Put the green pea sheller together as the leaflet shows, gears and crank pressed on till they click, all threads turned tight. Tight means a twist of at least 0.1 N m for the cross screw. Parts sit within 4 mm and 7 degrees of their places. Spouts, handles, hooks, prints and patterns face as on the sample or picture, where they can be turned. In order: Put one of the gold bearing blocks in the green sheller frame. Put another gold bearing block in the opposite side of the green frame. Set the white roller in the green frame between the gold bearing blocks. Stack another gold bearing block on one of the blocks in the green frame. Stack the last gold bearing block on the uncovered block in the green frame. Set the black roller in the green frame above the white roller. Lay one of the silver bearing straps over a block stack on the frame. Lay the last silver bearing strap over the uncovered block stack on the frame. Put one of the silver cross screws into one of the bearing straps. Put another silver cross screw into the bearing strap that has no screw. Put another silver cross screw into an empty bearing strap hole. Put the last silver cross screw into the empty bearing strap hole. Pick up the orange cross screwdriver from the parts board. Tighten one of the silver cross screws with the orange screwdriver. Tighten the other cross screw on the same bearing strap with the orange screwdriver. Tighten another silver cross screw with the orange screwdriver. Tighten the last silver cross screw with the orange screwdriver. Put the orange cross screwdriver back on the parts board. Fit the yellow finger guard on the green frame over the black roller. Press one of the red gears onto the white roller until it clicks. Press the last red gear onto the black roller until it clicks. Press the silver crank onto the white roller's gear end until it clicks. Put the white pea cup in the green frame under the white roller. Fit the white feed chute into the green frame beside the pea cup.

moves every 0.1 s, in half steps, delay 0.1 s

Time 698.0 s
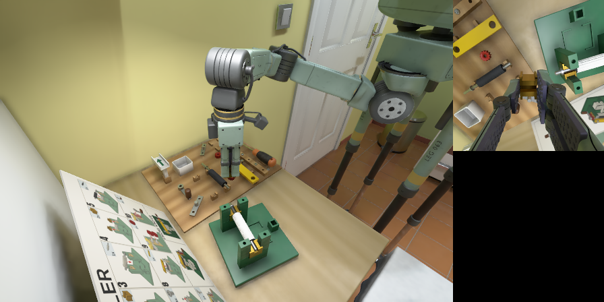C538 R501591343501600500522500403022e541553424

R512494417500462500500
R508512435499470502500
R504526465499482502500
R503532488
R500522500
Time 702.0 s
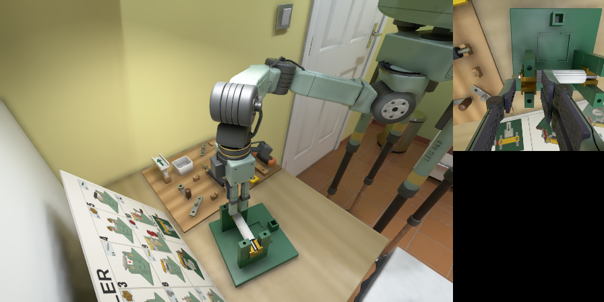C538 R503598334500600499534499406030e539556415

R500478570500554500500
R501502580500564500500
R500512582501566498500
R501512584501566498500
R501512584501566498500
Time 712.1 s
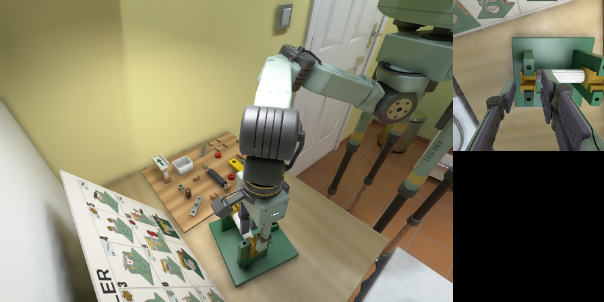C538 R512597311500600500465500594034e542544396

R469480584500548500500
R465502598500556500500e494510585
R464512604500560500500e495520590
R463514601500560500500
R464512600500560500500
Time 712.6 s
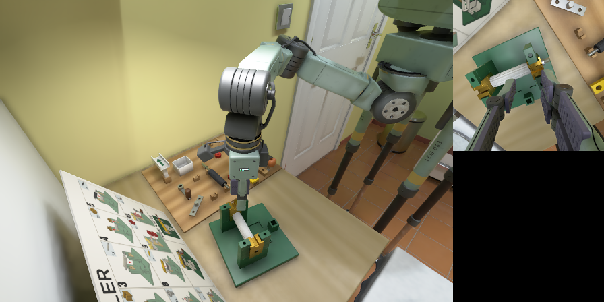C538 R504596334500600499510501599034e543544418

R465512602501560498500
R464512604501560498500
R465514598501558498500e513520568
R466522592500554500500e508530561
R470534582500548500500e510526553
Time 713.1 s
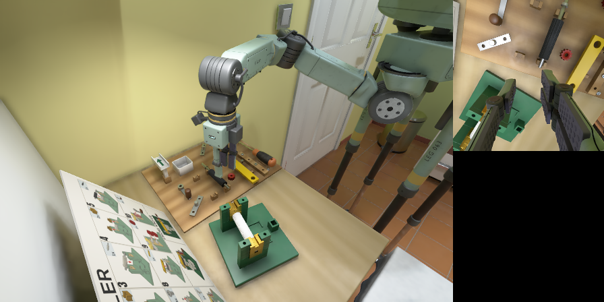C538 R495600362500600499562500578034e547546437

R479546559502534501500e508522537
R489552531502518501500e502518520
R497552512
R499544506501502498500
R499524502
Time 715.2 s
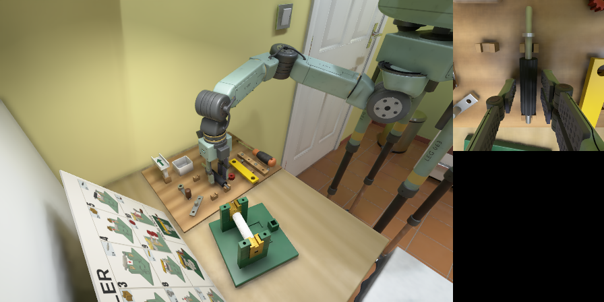C538 R491623373500600500578500562034e547556444

hold
hold
hold
hold
hold
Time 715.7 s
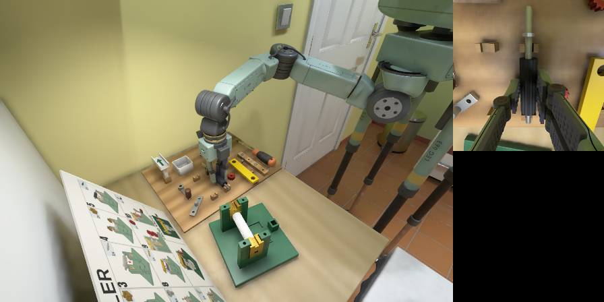C538 R491623373500600500578500562021e547556444

hold
hold
hold
R500482500
R501460498
R504438486500502500500
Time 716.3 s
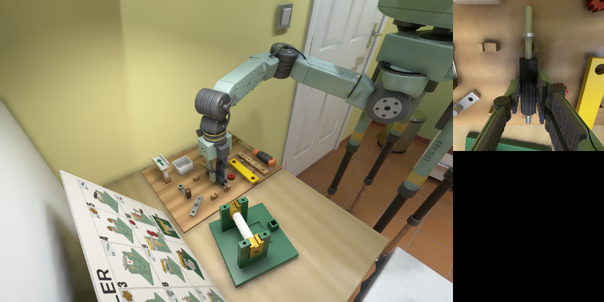C538 R491617373500600500579500562021e547554444

R510426471500504500500
R516432449500506500500
R523446430500510500500
R526458418500512500500
R528464414500512500500
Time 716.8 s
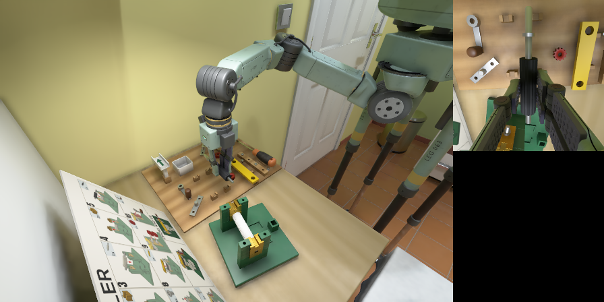C538 R496603358500600500583500556021e546545433

R530468415500512500500
R529466412500512500500
R530466411500512500500
R529468412500512500500
R527478416500510500500
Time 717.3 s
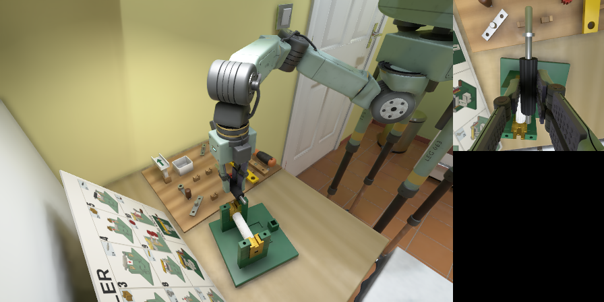C538 R504593331500600500589499545021e544540414

R526492420498510499500
R520516442497508501500
R509538468499506502500
R504544486
R501538494
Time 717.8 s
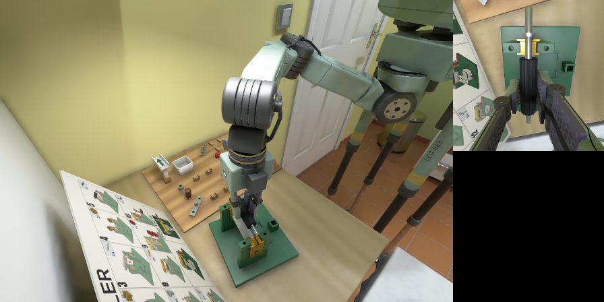C538 R508599320500600500592500540021e542542404

R500522500
hold
hold
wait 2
R500494500
R500490500
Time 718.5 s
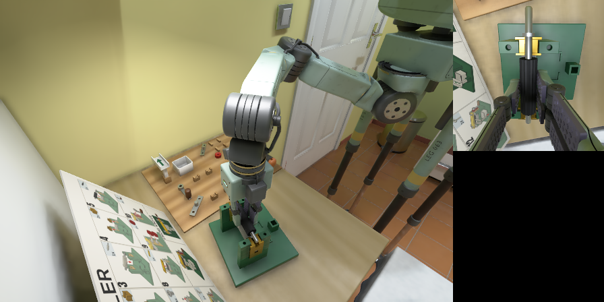C538 R508602320500600500592500540021e542543404

R500496500e498508503
R500506500e496510502
R500512500
R500510500
R500510500
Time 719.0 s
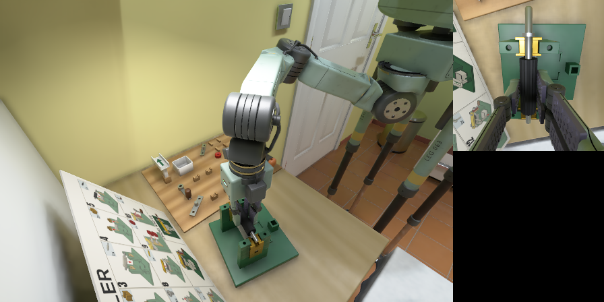C538 R508602320500600500592500540021e541545404

R500510500
R500508500
R500508500
hold
hold
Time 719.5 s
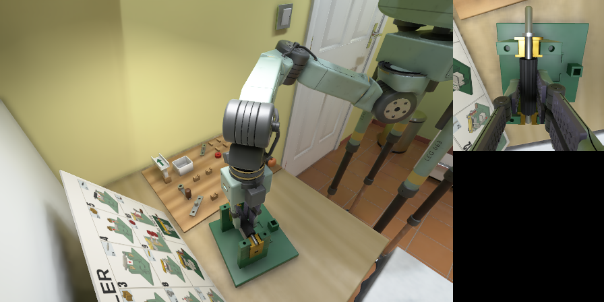C538 R508605320500600500592500540021e541546404

hold
R502500501500500500513
hold
hold
hold
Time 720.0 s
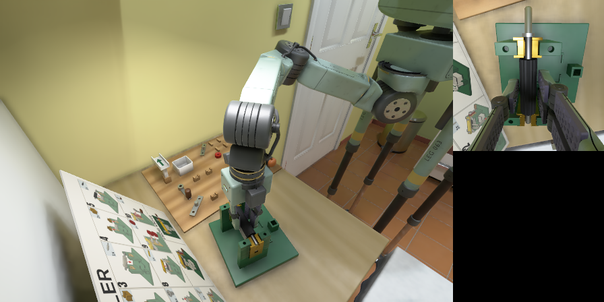C538 R508605320500600500592500540034e541546404

hold
hold
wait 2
R500482500
R496462502500502500494
R482452515500510500500
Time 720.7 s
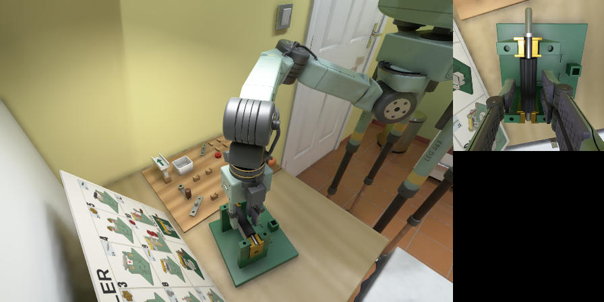C538 R508601320500600500592500540034e542544404

R463456531500522500500
R443476550500534500500
R431496561500542500500
R427508564500544500500
R428510562500544500500
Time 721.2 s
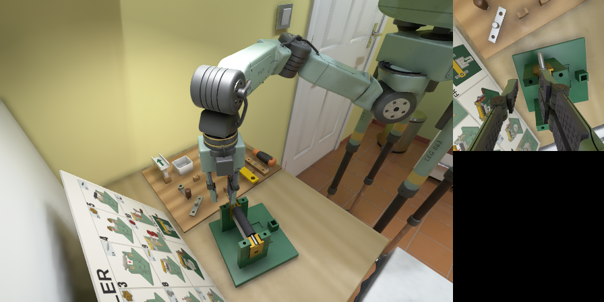C538 R492596334500600499600500509028e542542409

R429520560502544501500
R438532554502540501500
R453542540500530500500
R468548527500520500500
R481552517502510501500
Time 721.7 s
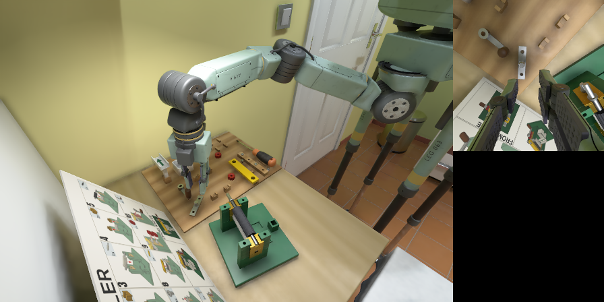C538 R477605347501600500597499476028e541548411

R490554508501506503500
R495546504
R498536503
R500520500
hold
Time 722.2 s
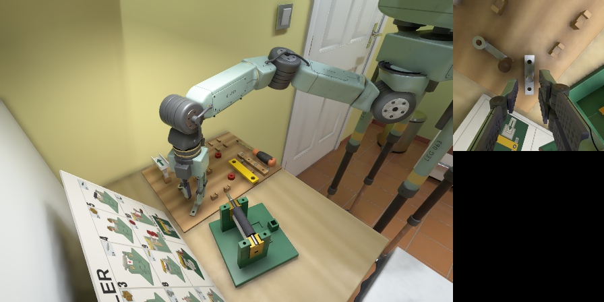C538 R476616348500600500596500473028e539553413

hold
hold
R501510498
R501522498
R503530499
R502530501502500501500
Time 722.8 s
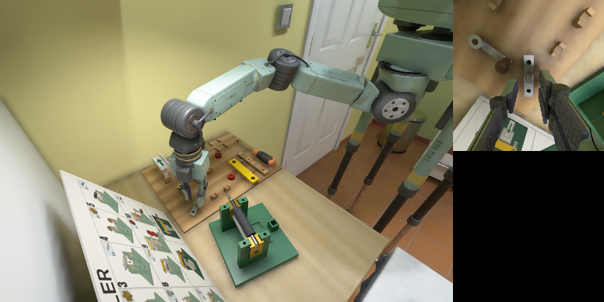C538 R476619348500600500596500473028e539554413

R500526500
R498520499
R500512500
hold
hold
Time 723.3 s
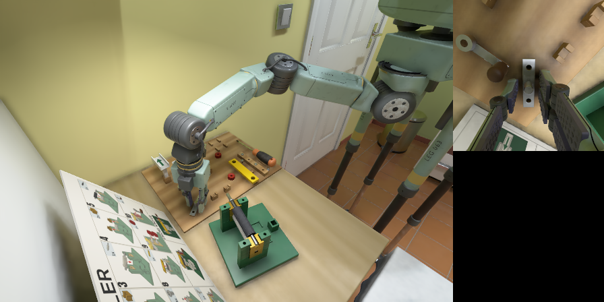C538 R476625348499600501596501473028e538556413

R500500500500500500472
hold
hold
hold
hold
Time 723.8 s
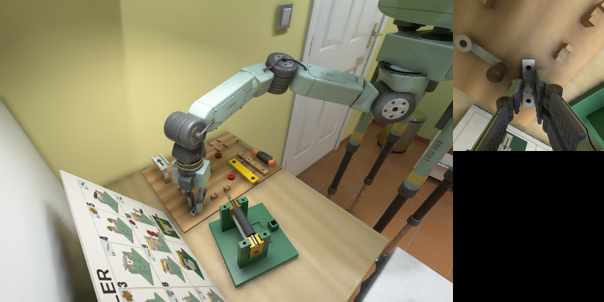C538 R476625348499600501596501473016e538556413

hold
hold
hold
R500480500
R501458498500498500500
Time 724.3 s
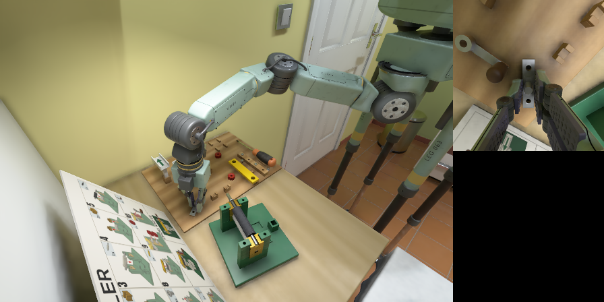C538 R476622348499600501596501474015e539556413

R505430496500488500500
R509416493500476500500
R517428491501460498500
R524448487501444498500
R526466483500436500500
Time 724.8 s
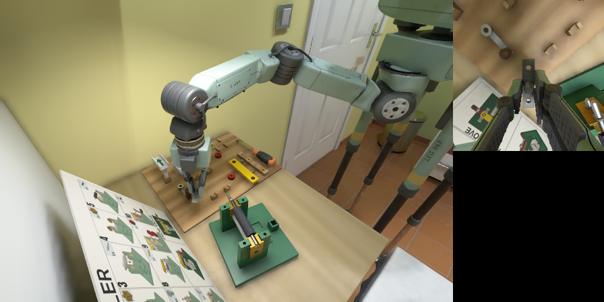C538 R480605346499600501600501503015e541548412

R526476483500436500500
R525482485501436498500
R525484485501436498500
R526482483500436500500
R528480484500436500500
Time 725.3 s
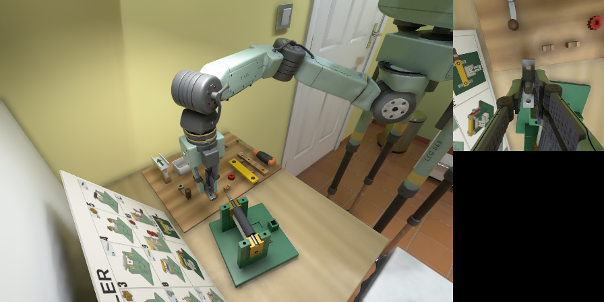C538 R487599341499600501579500561015e541546413

R527480486498436499500
R525482485499436497500
R526482483501436498500
R526482483500436500500
R525480485500436500500
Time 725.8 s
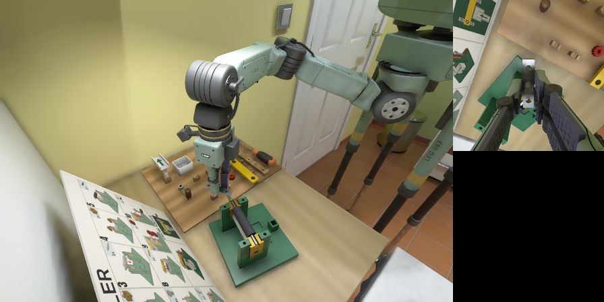C538 R495594336499600500529500596015e542545413

R525482485500438500500
R528482484500436500500
R527484486500438500500
R522498487501446498500
R516516489501456498500
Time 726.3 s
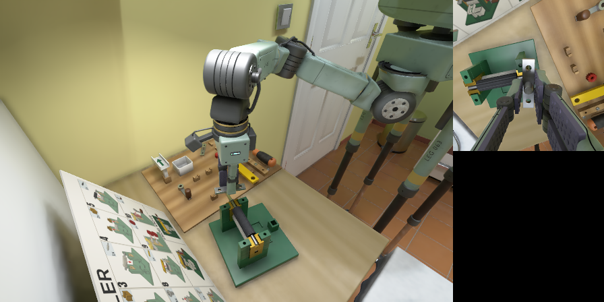C538 R502590333499600500472500596015e542545412

R510530492498472499500
R504534498
R502522501
R502506501500500500500
R500500500
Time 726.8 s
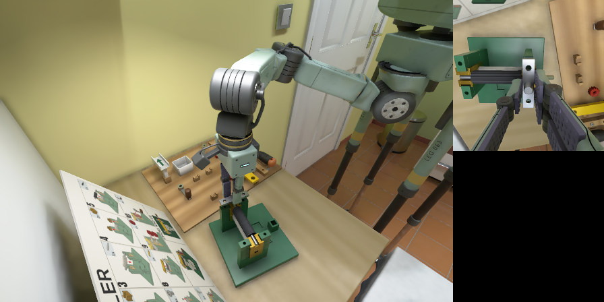C538 R503597332500600499460500591015e541548413

hold
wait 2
R500502500
R500508500
R500510500
R500510500
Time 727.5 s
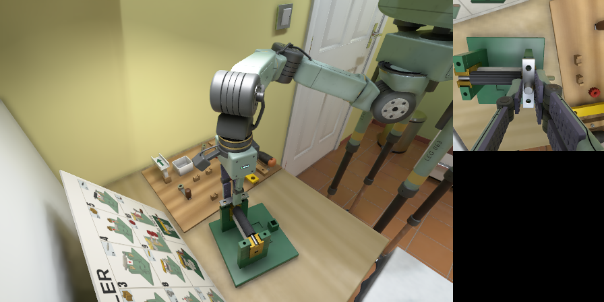C538 R503598332500600499460500592015e540549413

R500510500
R500510500
R500508500
R500504500
hold
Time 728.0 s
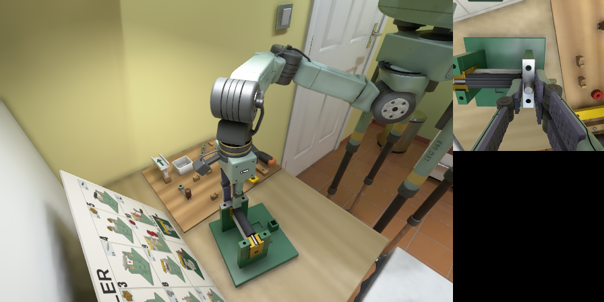C538 R503600331500600499460500592015e540550414

hold
R500500500500500500511
hold
hold
hold
hold
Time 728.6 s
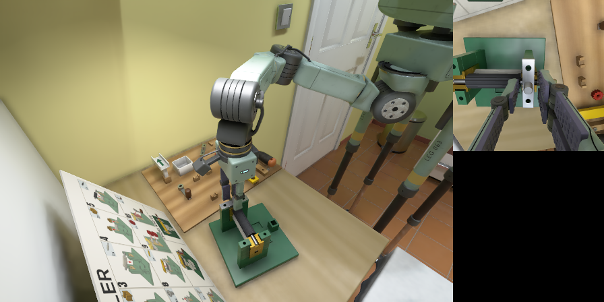C538 R503600331500600499460500592027e540550414

hold
R500482500
R500462504500498500500
R493452524500490500500e506486510
R484456546502482501500e505492526
R476482572502474501500e506500548
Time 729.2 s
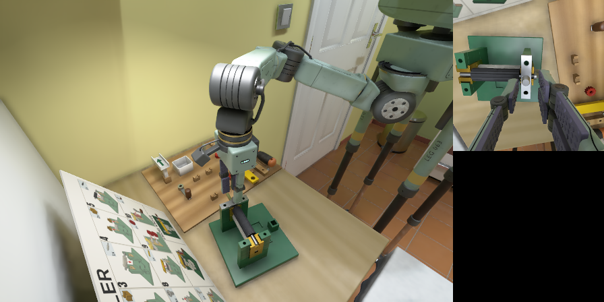C538 R502592335500600500455500589026e541547416

R472508586503468499500
R468522593501464498500
R468522593500464500500
R470522594502464501500
R469520591503464499500
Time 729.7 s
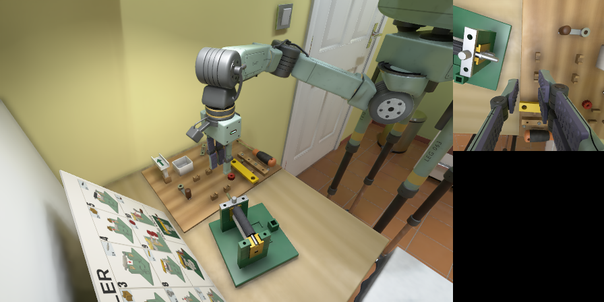C538 R493596362499600501427499568026e544551435

R469520591503466499500
R469520591502466501500
R470520594502464501500
R469520591502464501500
R469520591502464501500
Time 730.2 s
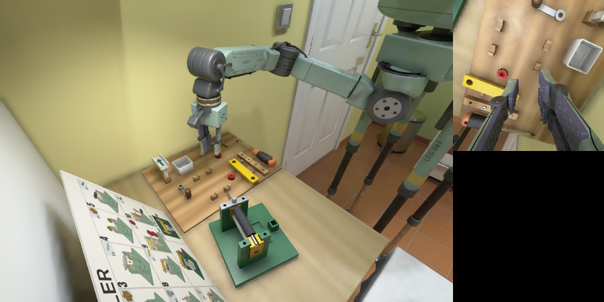C538 R485601388498600502408498540026e549556449

R471522592503466499500
R470522594503466499500
R471522588502466501500
R477532570502472501500
R485542545502482501500
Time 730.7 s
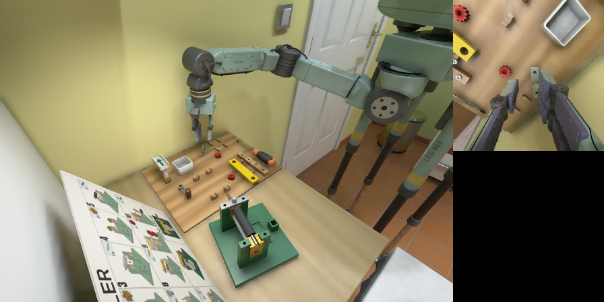C538 R478607410498600502401498512026e554561458

R491546523502490501500
R498538508
R500520500
R500506500
hold
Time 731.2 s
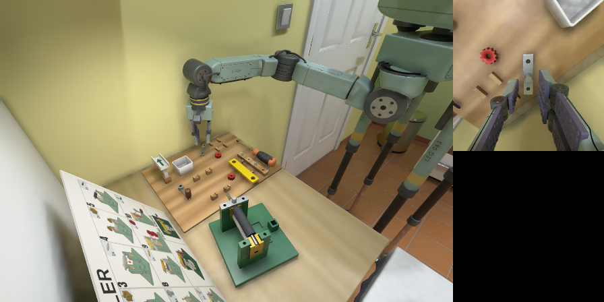C538 R476616414498600503400497505026e554565459

hold
R500512500
R500524500
R500528500500498500500
R498528499
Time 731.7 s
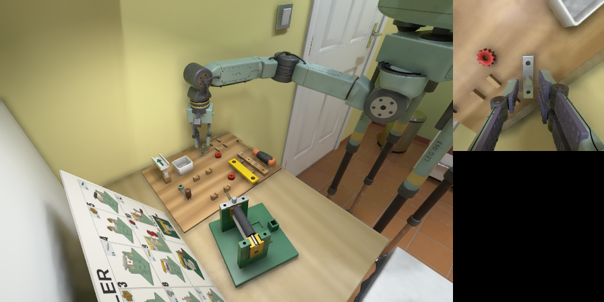C538 R476620414498600503400497505026e554567460

R498526499
R500524500
hold
R500502500
hold
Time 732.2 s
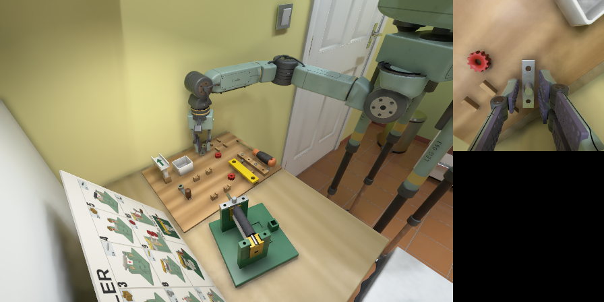C538 R476625414497600503400497505026e554569460

R500500500500500500473
R500500500
hold
hold
hold
hold
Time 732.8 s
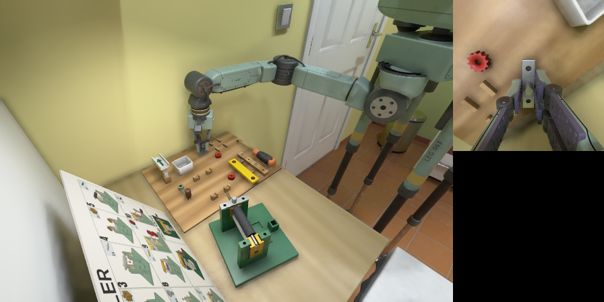C538 R476625414497600503400497505016e554569460

hold
hold
hold
hold
R501480498
R501456494500502500500
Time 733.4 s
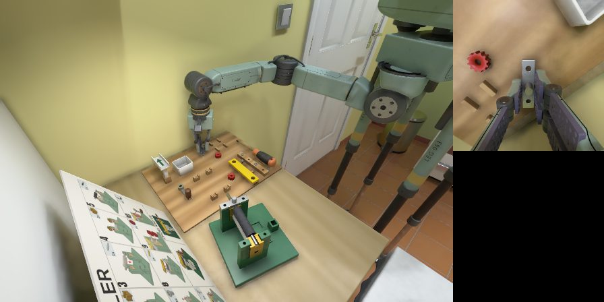C538 R476622414497600503400497505015e554568460

R509436477500508500500
R516430454500514500500
R526444429501520498500
R532462412501526498500
R534472404500530500500e479486462
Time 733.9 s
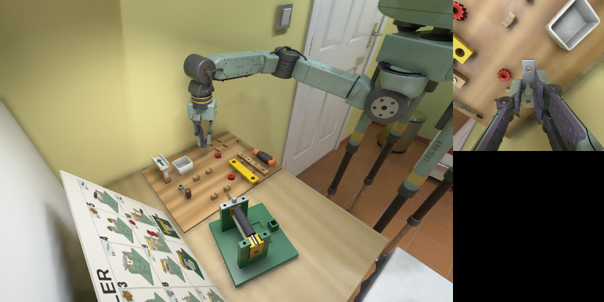C538 R481608399498600504402497520015e552560454

R533474406498530499500
R535474402498530499500
R534474404500528500500
R534474404498528499500
R533474406498528499500
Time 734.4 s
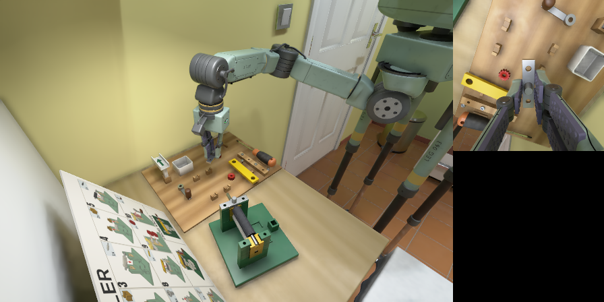C538 R491601373499600504412498547015e546555441

R534472404498530499500
R534474404500530500500
R534474404500528500500
R536474405500528500500
R536474405497530501500
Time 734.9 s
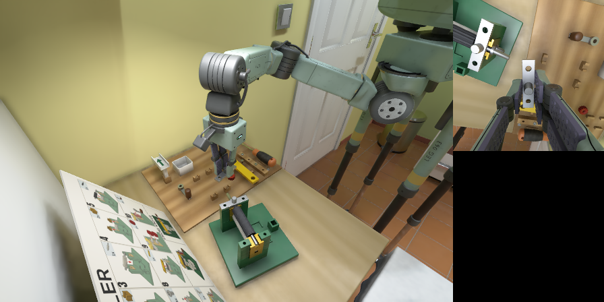C538 R501593343501600503430498571015e542549422

R534474404497530501500
R534474404500528500500
R534474404500528500500
R533482406497528501500
R531494413497526501500
